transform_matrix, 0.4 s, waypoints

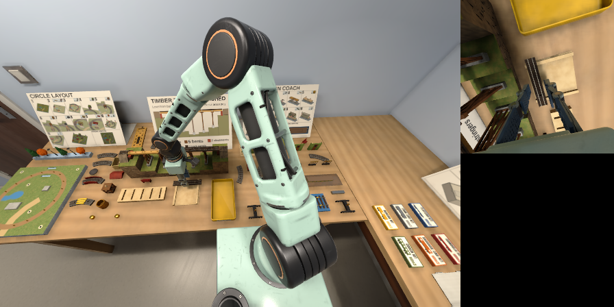R 354 319 52, 0 -1 -100, -100 0 0, 36. Base. Camera -5 130 700, 61 -4 -79, -6 -100 0
matrix: -0.004 -1.000 -0.004 0.354 -1.000 0.004 -0.007 0.319 0.007 0.004 -1.000 0.052; gripper: 0.036
base: 0.000 0.000 0.000

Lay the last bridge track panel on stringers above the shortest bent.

matrix: -0.004 -1.000 -0.003 0.354 -1.000 0.004 -0.006 0.319 0.006 0.003 -1.000 0.031
